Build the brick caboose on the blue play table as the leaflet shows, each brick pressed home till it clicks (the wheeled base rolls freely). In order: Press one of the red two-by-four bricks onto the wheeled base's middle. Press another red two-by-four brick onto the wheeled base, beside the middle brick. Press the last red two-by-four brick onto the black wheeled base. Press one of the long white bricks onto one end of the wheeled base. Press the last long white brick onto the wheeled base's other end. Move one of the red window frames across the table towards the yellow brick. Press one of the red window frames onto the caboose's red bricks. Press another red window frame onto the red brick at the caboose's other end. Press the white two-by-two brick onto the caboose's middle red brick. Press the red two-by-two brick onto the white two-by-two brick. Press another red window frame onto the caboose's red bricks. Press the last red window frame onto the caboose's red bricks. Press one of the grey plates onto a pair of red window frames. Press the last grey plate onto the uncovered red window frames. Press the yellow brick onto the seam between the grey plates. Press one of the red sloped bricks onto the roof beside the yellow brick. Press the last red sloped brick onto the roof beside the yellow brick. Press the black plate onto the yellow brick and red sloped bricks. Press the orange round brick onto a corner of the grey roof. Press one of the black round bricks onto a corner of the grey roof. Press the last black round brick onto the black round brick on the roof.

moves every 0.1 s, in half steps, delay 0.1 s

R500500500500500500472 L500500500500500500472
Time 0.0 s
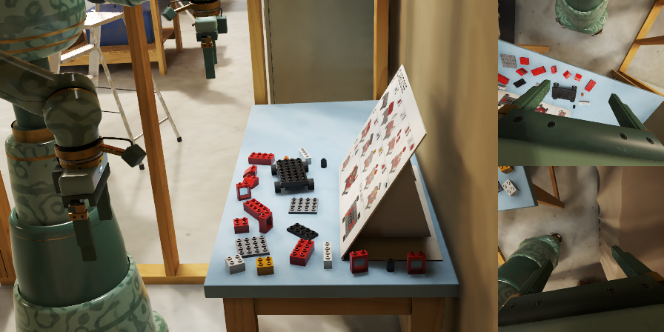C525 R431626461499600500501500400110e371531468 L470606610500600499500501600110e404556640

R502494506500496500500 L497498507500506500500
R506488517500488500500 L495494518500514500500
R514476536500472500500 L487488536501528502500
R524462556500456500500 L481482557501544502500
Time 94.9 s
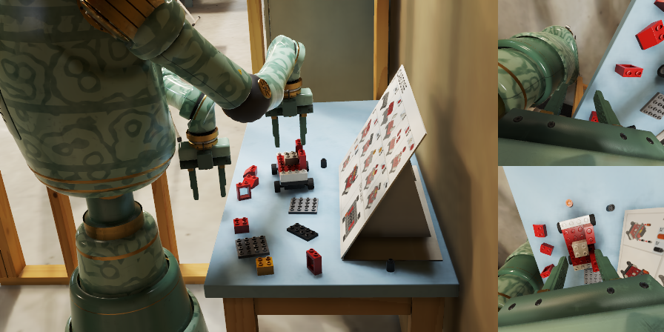C525 R513648595500600500600500506051e492598526 L466665564500600500600500507050e431610627

R504492417498484501500 L517498478
R502500395498480501483 L521498473
R503502385498478501500 L522498472
R502502383498478501500 L524498471
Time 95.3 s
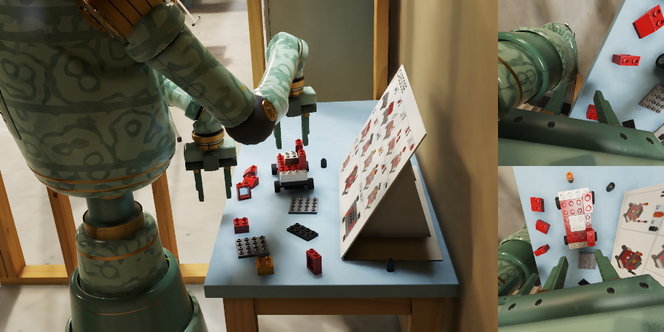C525 R514647578500600500598500517035e493605507 L469665559500600500600500507050e435610622

R503502382498478501500 L524500471
R502502383498478501500 L523500469
R503502385498478501500 L523498469
R502502383498476501500e488492392 L522498472
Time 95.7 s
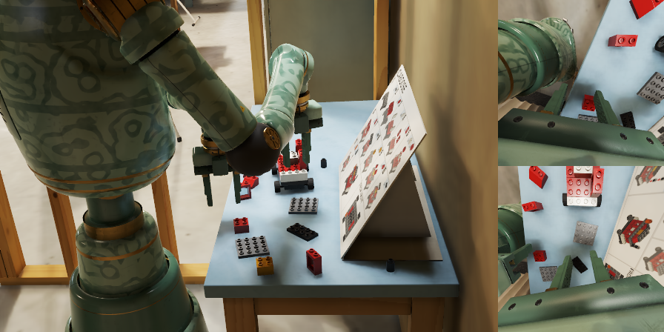C525 R515647550501600500594499535034e493606482 L475665552500600500600500507050e439610615

R503502382498476501500e481486391 L522500474
R503510382498478501500e473480394 L520502476
R503526385498478501500e464476398 L517504478500500500500
R503542385498478501500e453474404 L513506483
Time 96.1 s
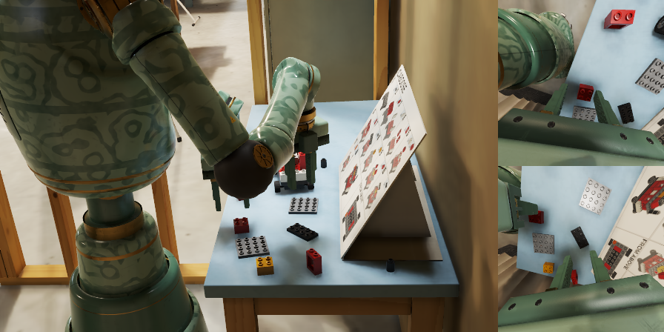C525 R515649528500600500588500548034e487602459 L479665547500600500600500507050e443609609

R504558386497478499500e450474413 L510508486
R502562399499480498500 L508508490
R502548428500486500500 L505506492
R500526455500492500500 L503502498
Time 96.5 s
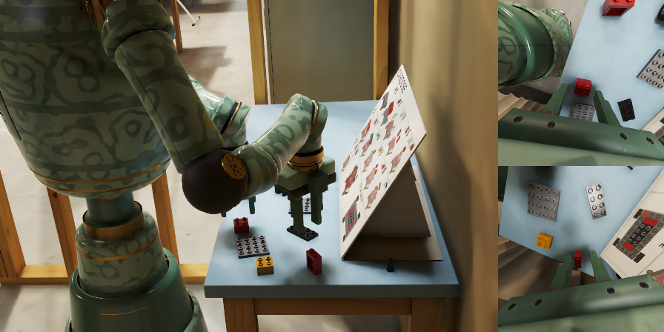C525 R516660506500600500579500561034e478597444 L481667544499600500600501507050e444608606

R500510481
hold
R500500500
hold
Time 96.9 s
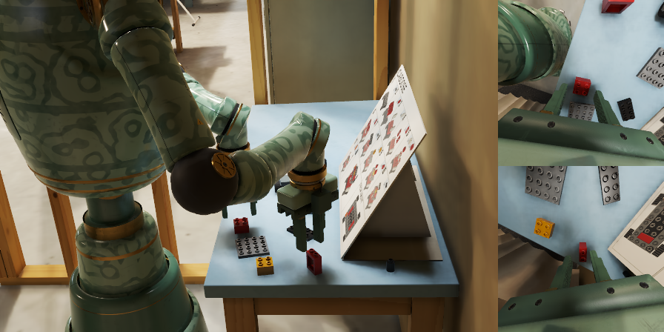C525 R516663502500600500578500563034e477596443 L482667544500600500600500507050e444608606

L499502498
L501510497
L503518498
L502526499
L500526500
